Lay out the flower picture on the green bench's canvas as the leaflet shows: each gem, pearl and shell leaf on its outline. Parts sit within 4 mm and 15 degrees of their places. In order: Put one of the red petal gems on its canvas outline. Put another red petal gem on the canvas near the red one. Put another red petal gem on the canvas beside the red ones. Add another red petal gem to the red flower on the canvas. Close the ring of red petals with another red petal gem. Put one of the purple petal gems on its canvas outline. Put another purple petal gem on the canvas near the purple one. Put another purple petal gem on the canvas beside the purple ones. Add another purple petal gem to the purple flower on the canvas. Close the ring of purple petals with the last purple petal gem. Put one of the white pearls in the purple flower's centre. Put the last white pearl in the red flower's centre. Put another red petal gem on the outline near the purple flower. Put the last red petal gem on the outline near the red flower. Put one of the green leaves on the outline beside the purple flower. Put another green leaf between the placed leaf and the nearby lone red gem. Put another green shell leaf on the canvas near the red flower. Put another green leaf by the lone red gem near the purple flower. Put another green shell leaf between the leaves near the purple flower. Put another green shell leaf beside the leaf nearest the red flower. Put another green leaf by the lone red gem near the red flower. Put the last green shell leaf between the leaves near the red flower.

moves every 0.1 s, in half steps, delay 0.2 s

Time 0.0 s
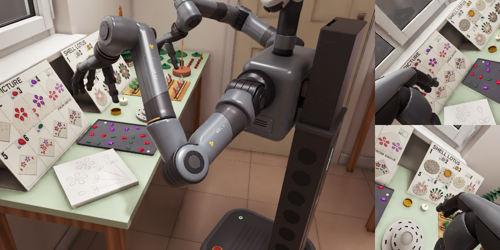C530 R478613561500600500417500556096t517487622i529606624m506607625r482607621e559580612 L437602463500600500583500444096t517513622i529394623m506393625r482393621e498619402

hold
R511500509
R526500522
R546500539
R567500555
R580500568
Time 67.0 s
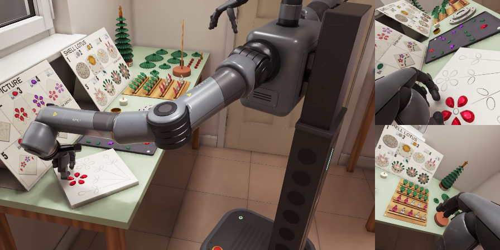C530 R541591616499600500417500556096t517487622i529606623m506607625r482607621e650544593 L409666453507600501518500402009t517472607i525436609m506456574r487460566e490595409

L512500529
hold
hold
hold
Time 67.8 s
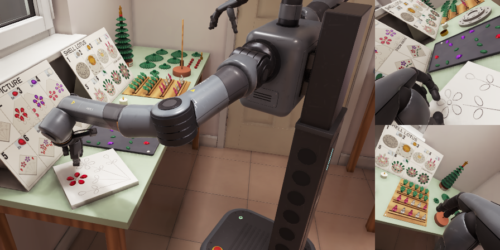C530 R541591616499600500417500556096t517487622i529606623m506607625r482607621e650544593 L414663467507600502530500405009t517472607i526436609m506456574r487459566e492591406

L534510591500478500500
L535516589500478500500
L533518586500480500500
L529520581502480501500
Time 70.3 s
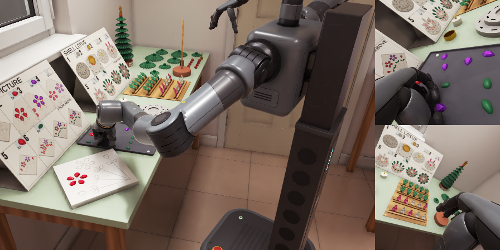C530 R541591616499600500417500556096t517487622i529606623m506607625r482607621e650544593 L429675506506600504560500420007t517471608i525438609m506456574r487459566e489604413

L498508499t500497500i499505500
Lt500500499i500501499
Lt501498498i500502498m500500499r500500499
Lt501496498i500503498m500500497r500500497
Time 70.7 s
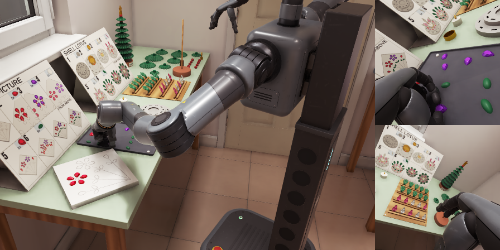C530 R541591616499600500417500556096t517487622i529606623m506607625r482607621e650544593 L429675506506600504560500420004t517470608i525442609m506456574r487459566e489604413

Li500504499
Lm500500497r500500497
Lm500500497r500500497
Lm500500497
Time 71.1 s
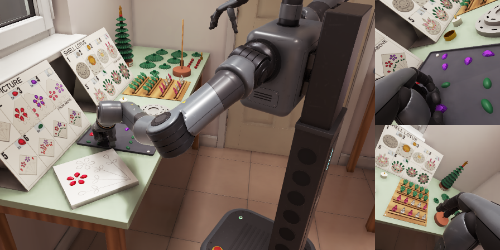C530 R541591616499600500417500556096t517487622i529606623m506607625r482607621e650544593 L428675506506600504560500420004t517470607i525443608m506456572r487459564e489604413

Lm500500497r500500497
hold
Lm500500497r500499498
L501504498
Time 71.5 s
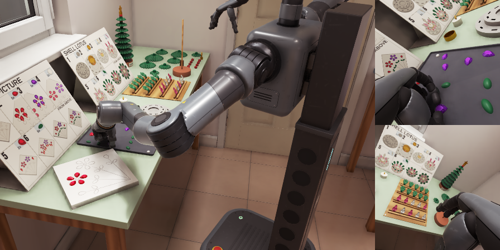C530 R541591616499600500417500556096t517487622i529606623m506607625r482607621e650544593 L428675506506600505560500420004t517471608i525443609m506456568r487459560e489604413

L501498498
L499490497
L499482497
L498476496500502500500t500496499i500503499m500499499r500499499
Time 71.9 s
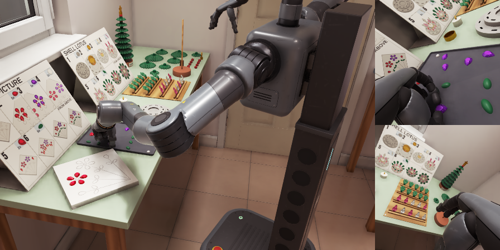C530 R541591616499600500417500556096t517487622i529606623m506607625r482607621e650544593 L429675506506600504560500420004t517470608i525444609m506456566r487458559e489604413

L491474487500506500500t500497500i500502499
L485478476500510500500t499499501i500500501m500500510r500502508
L480484465500516500500t500496501i500503501m500501510
L474488455500522500500t500496501
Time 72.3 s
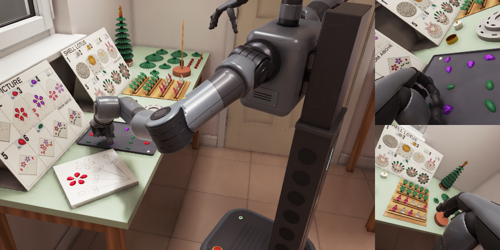C530 R541591616499600500417500556096t517487622i529606623m506607625r482607621e650544593 L427670504506600504557500418000t518466606i524447607m506455565r487458558e489600412

L470492450500524500500t500495501
L480496465498516499500t500496500i500501500
L493498488t500495500
Lt500498499i500503499m500500499r500499499
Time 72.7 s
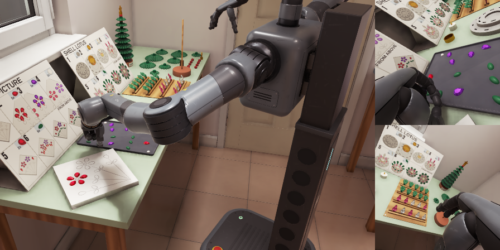C530 R541591616499600500417500556096t517487622i529606623m506607625r482607621e650544593 L422668494506600503545500411000t517462608i524449609m506456575r487460567e488593410

Lm500500497r500500498
L505488508500490500500t500501499i500501499m500500498r500500498
L510472518500476500500t501506499i501493500m500500499r500501500
L520474532500462500500t500510500i501486500m500500502r500500502
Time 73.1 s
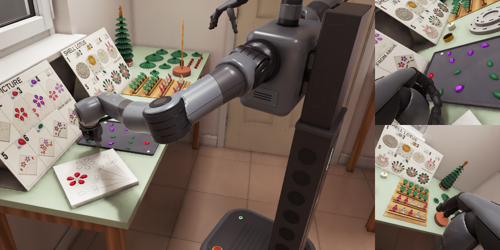C530 R541591616499600500417500556096t517487622i529606623m506607625r482607621e650544593 L422667494507600503545499410000t517461608i524450609m506456573r487460565e488593410

L527488546500456500500t500510500i501486500
L532498557500452500500m500500502
L532500561500450500500
L531500563500450500500
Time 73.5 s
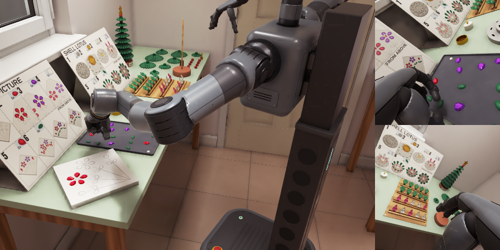C530 R541591616499600500417500556096t517487622i529606623m506607625r482607621e650544593 L426663502506600504568499426007t517471608i525436609m506456574r487460567e489592409

L533500564501450503500
L533506564501452503500
L534514565500450500500
L532520561500450500500
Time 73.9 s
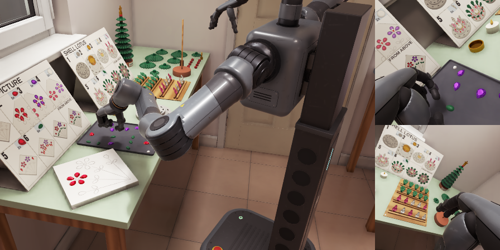C530 R541591616499600500417500556096t517487622i529606623m506607625r482607621e650544593 L433663516503600506590500456010t517472608i526434609m506456575r487460567e489608416

L530522557500452500500
L526522548500458500500
L519520536499466502500
L513514520497478501500
